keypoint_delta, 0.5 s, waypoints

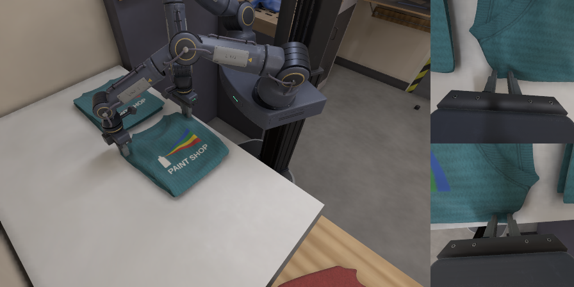R -124 739 830, 0 100 0, -73 0 69, 22. L -347 736 610, 1 100 0, 73 -1 -69, 22. Base. Camera 756, 0 75 66, 100 0 0

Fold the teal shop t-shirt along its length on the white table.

R501502500492501507505501495 L501503500493499508508499494 B500500500
